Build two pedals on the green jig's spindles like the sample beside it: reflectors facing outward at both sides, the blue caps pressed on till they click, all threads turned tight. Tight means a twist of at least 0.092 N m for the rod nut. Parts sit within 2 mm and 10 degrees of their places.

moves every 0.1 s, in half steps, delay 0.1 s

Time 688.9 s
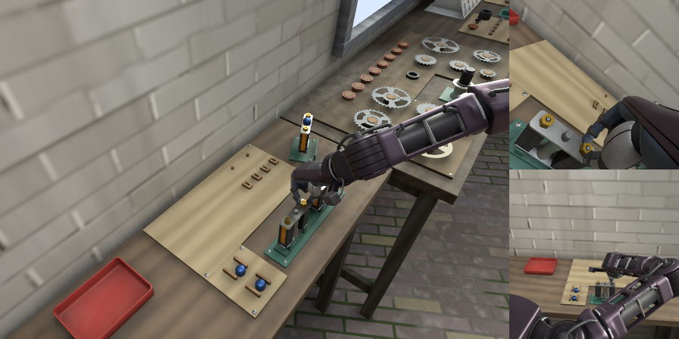C544 R526641371500600500428500569001t507529604i518547606m506538558r492534553l482534548e606571359

Rt508510496i498491496
Ri499491497
Rt503500499i498501500
Rt502498500i499503500
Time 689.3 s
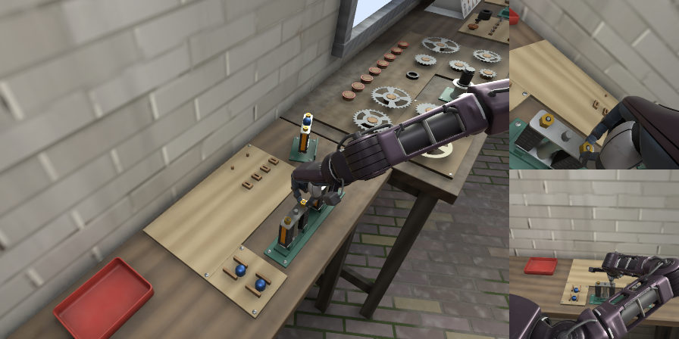C544 R527642371500600500428500569003t512527604i513548605m506538558r492534553l482534548e606571359

Rt502496500i499505500
Rt500497500i501504500
Rt495499500i504502500
Rt491502500i509498500
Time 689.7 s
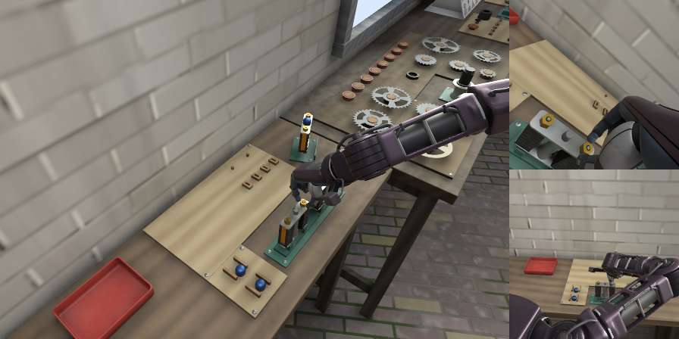C544 R526642371500600500428500569009t513524604i514553605m506538558r492534553l482534548e606571359

Rt489505500i510495500
Rt493506500i506494500
Rt500507500i501493499
Rt506509499i495491498
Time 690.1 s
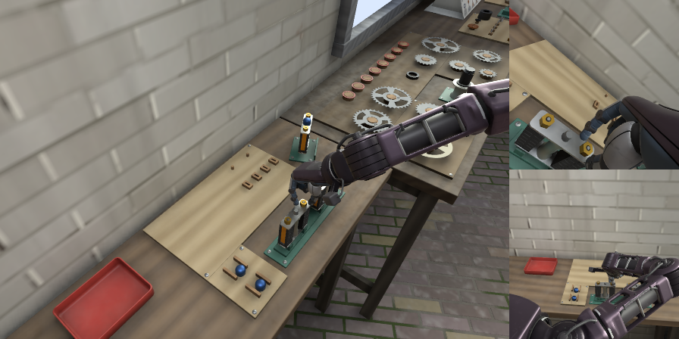C544 R526642371500600500428500569002t502528604i524548606m506538558r492534553l482534548e606571359

Rt509510498i495490497
Rt509506499i496493498
hold
Rt509506498i497494497
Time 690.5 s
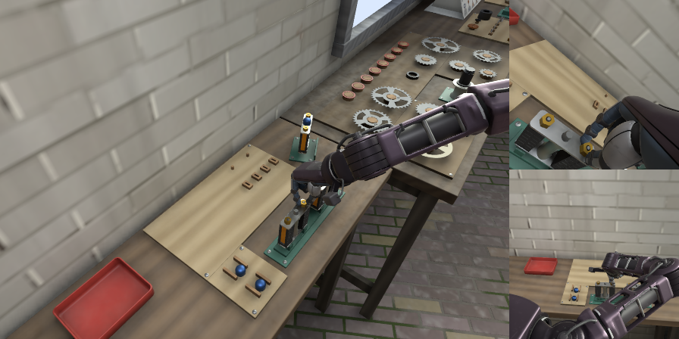C544 R526642371500600500428500569000t505531604i521545606m506538558r492534553l482534548e606571359

Ri496493497
Rt508508497i496493496
Rt509509497
Ri498491496
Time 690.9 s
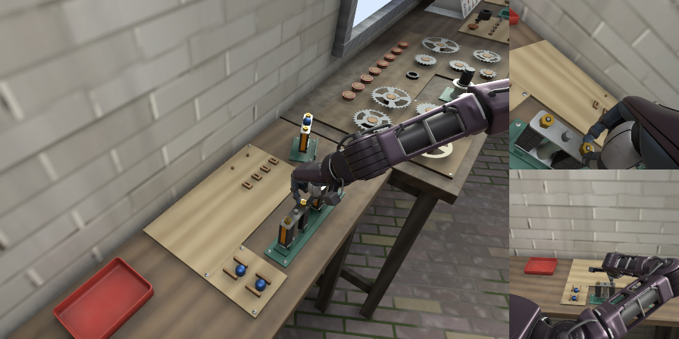C544 R526642371500600500428500569002t508528604i517547606m506538558r492534553l482534548e606571359

hold
Rt506511496
Rt503499499i499502500
Rt502496499i499505500
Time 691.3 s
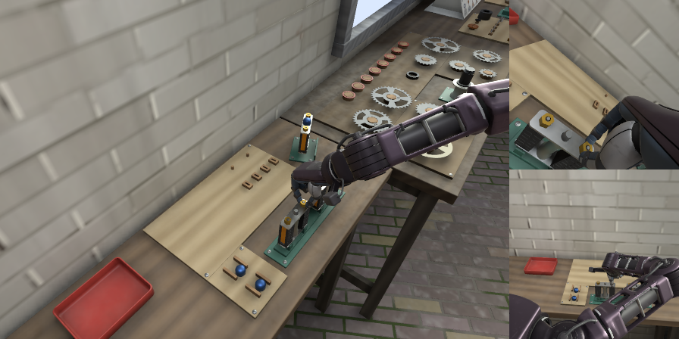C544 R527642371500600500428500569004t512527604i514548605m506538558r492534553l482534548e606571359

R499500496i499505500
Rt497498500i503503500
Rt492500500i507500500
Rt489504500i510496500
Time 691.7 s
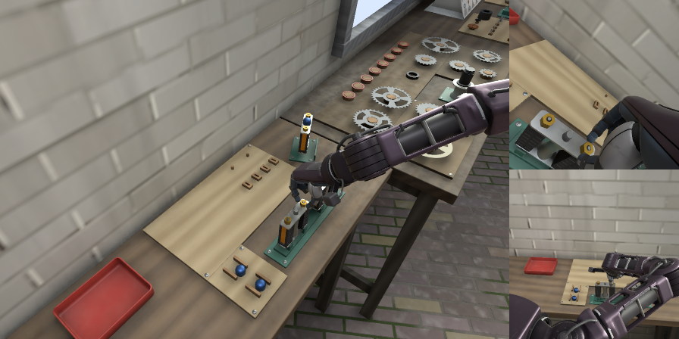C544 R526642371500600500428500569009t512524604i515553605m506538558r492534553l482534548e606571359

Rt490505500i508495500
Rt497507500i503494499
Rt504509499i497491498
Rt508510499i494489497
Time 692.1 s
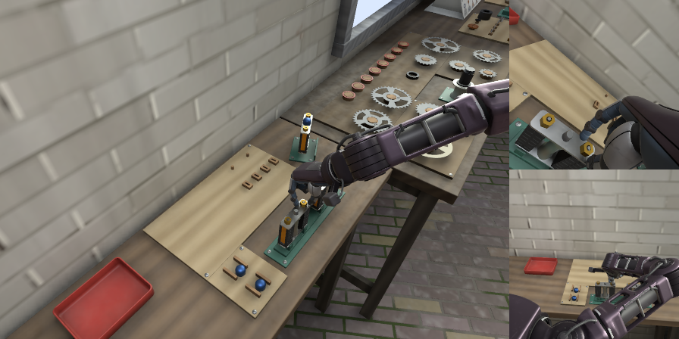C544 R526642371500600500428500569001t502529604i524547605m506538558r492534553l482534548e606571359

Rt509506499i495492498
Ri497494498
Rt509506499
Ri497493497
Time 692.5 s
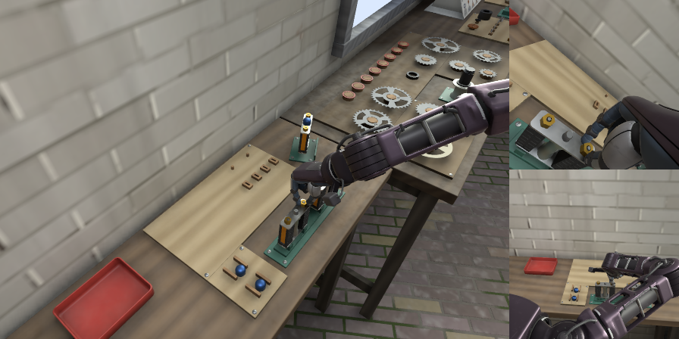C544 R526642371500600500428500569000t505530604i520545605m506538558r492534553l482534548e606571359

Rt509508498
Rt509508497i496493496
hold
Rt508510496
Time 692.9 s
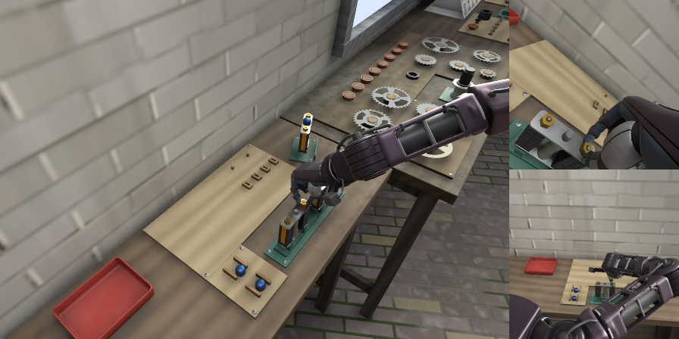C544 R526642371500600500428500569002t508528604i516547605m506538558r492534553l482534548e606571359

hold
Rt504500500i499501501
Rt503497500i498504500
Rt503496500i498505500
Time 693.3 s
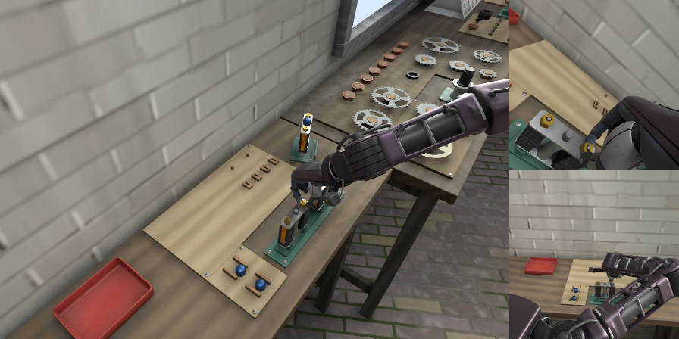C544 R526642371500600500428500569005t512526604i514550606m506538558r492534553l482534548e606571359

Rt500497500i501503500
Rt494499500i505501500
Rt490502500i509498500
Rt489505500i509495500
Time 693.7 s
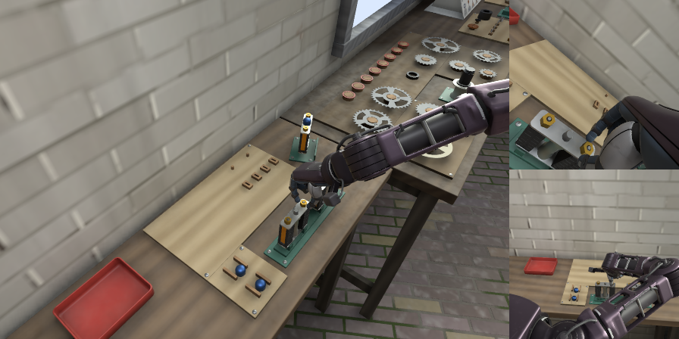C544 R526642371500600500428500569008t508524604i518552605m506538558r492534553l482534548e606571359

Rt494506500i505494500
Rt502508499i500492498
Rt507510498i495490497
Rt509510498i495489496
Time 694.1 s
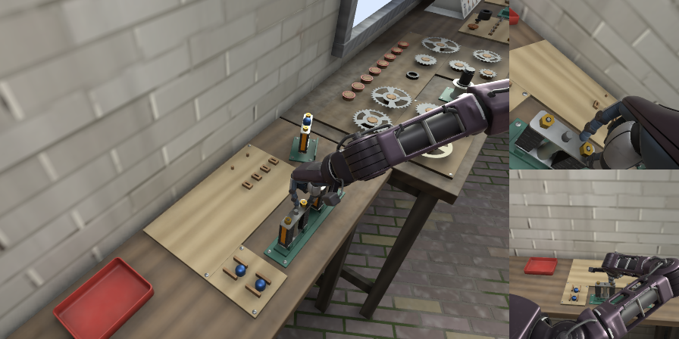C544 R526642371500600500428500569000t503530604i523546605m506538558r492534553l482534548e606571359

Rt509506499i496493498
hold
Rt509506498i496494497
Rt509507498
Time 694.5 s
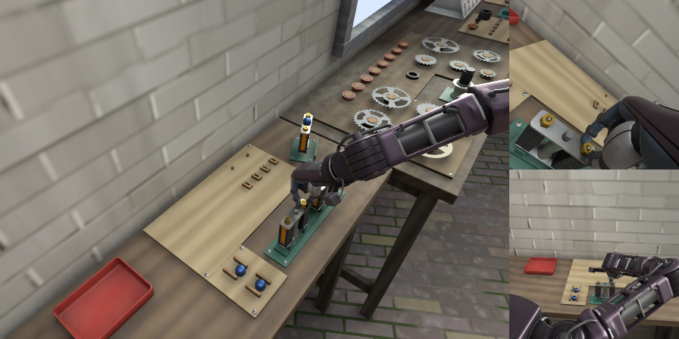C544 R526642371500600500428500569000t505530604i520545606m506538558r492534553l482534548e606571359

Rt509508497i496493496
Rt510508497
Rt510509497i497491497
hold
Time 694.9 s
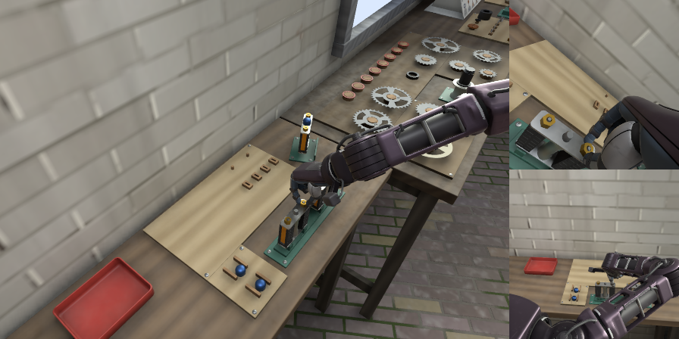C544 R526642371500600500428500569002t508528604i515548605m506538558r492534553l482534548e606571359

Ri500491497
Rt505498500i499502500
Rt504496500i499505500
Rt503496500
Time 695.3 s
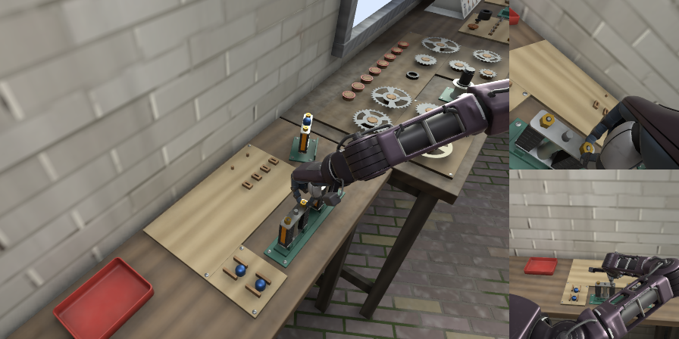C544 R526642371500600500428500569005t511526604i514550606m506538558r492534553l482534548e606571359

Rt497498500i503502500
Rt492501500i508499500
Rt489504500i510496500
Rt493506500i508495500
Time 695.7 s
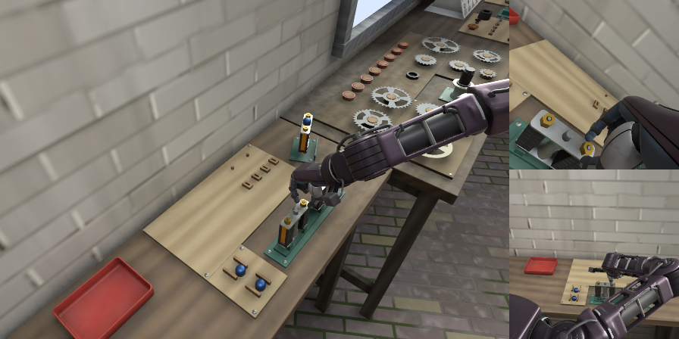C544 R526642371500600500428500569007t505525604i520551606m506538558r492534553l482534548e606571359

Rt499507500i502493499
Rt505509499i497491498
Rt508510498i494488496
R501498498t509507499i495492497
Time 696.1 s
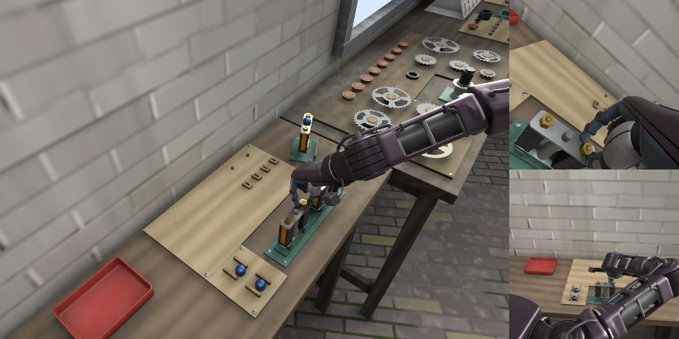C544 R526642371500600500428500569000t504530604i522545605m506538558r492534553l482534548e606571359

hold
R500498498t508507498
Rt508508498i497493497
Rt508508497i496492496
Rt508509497
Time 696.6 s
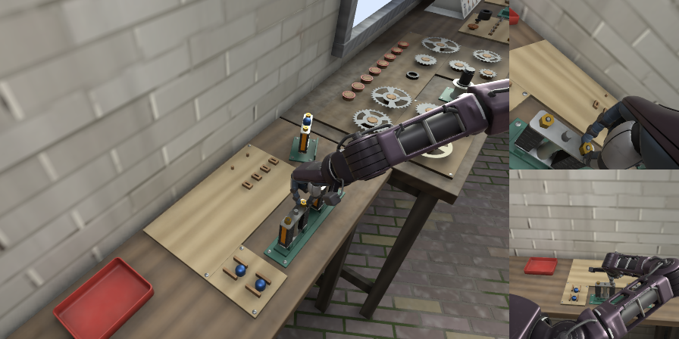C544 R526642371500600500428500569001t507529604i518547606m506538558r492534553l482534548e606571359

Rt509509496i497492496
hold
Ri499491497
Rt505500500i498502500
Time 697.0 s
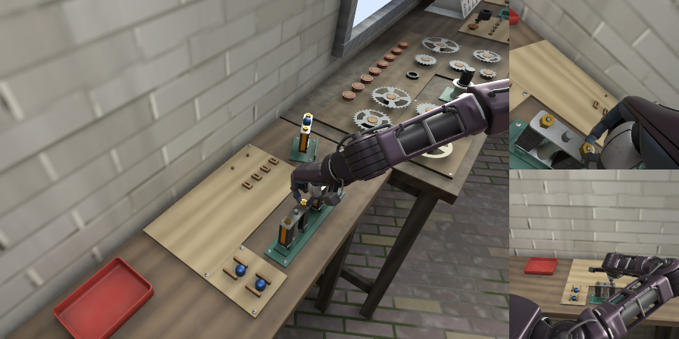C544 R526642371500600500428500569003t509527604i514547605m506538558r492534553l482534548e606571359

Rt505497500i499505500
Rt504496500i499505500
Rt500497500i502503500
Rt494500500i507501500
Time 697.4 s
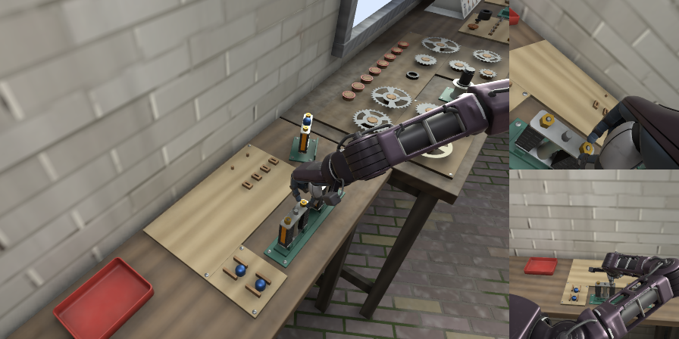C544 R526642371500600500428500569008t513524604i513552605m506538558r492534553l482534548e606571359

Rt490503500i510497500
Rt490506500i509495500
Rt496507500i504494500
Rt502508499i498492498
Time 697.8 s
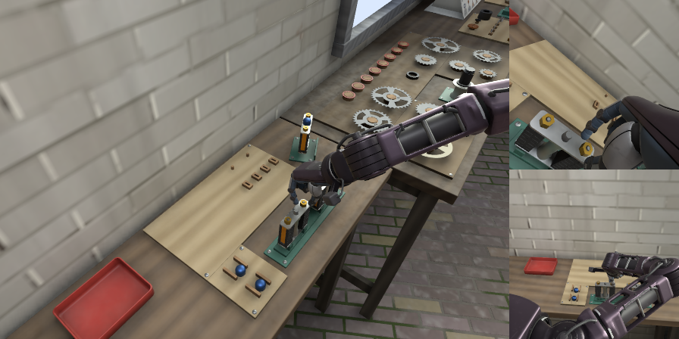C544 R526642371500600500428500569003t502528604i524548605m506538558r492534553l482534548e606571359

Rt508510498i495489497
Rt509507499i495492498
hold
Rt508506499
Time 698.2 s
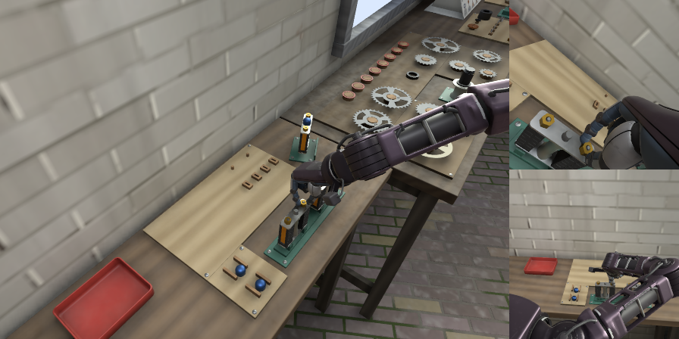C544 R526641371500600500428500569000t505530604i521546606m506538558r492534553l482534548e606571359

Rt508507499
Ri497492497
Rt507508498
Rt507508497i497492496
hold
Rt508509497
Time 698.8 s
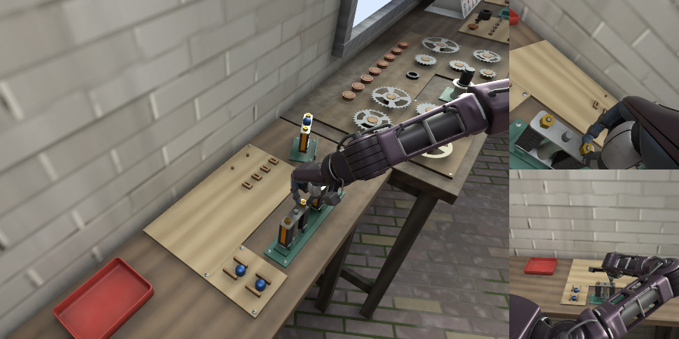C544 R526642371500600500428500569001t507529604i518547606m506538558r492534553l482534548e606571359

Rt501500500i499501500
Rt500498500i500503500
Rt499496500i501505500
Rt499497500i503503500
Rt497499500i504501500
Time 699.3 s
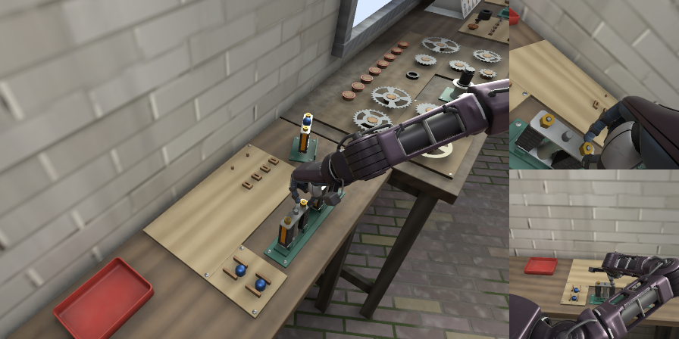C544 R526642371500600500428500569006t507526604i518551605m506538558r492534553l482534548e606571359

Rt496502500i505498500
Rt495504500i505497500
Rt497505500i502496500
Rt502506500i498494499
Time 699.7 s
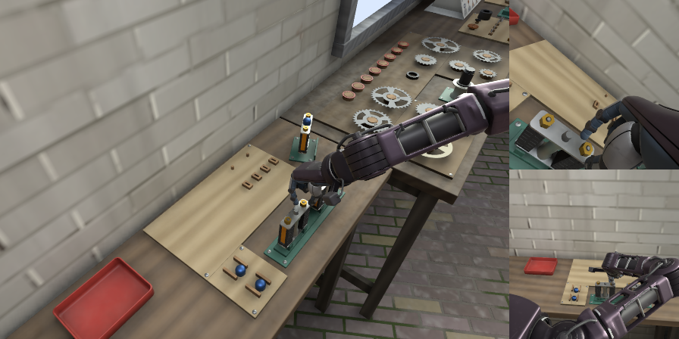C544 R526642371500600500428500569003t502528604i524549606m506538558r492534553l482534548e606571359

Rt507509499i495491498
Rt509510498i495490497
Rt509506499i496493498
hold
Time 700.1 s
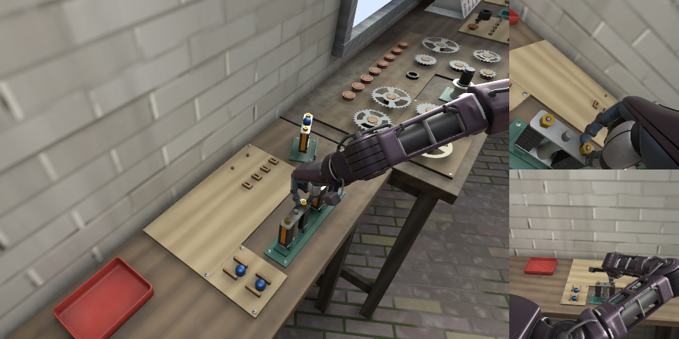C544 R527642371500600500428500569000t504531604i522545606m506538558r492534553l482534548e606571359

hold
R499500496
Ri498493497
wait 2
Ri498493497
Rt507508498
Rt504508498
Rt500503499i501498499
Rt496499499i503502499
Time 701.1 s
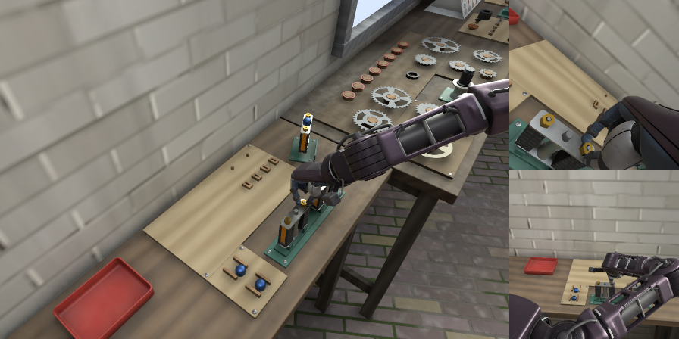C544 R526642371500600500428500569001t506529604i520547606m506538558r492534553l482534548e606571359

Rt497498500i503503500
Rt501496500i500504500
Rt505495500i495505500
Rt508496500i492504500
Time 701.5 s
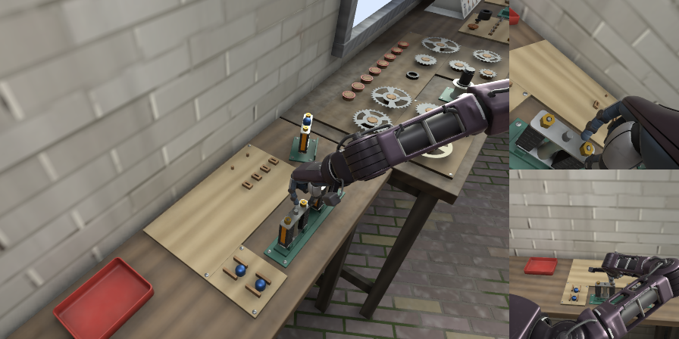C544 R526642371500600500428500569005t504526604i522550605m506538558r492534553l482534548e606571359

Rt499500500i501500500
Rt500501500i499501500m500499501
Rt504500500i497502500m499499504r500500502l500500501
hold
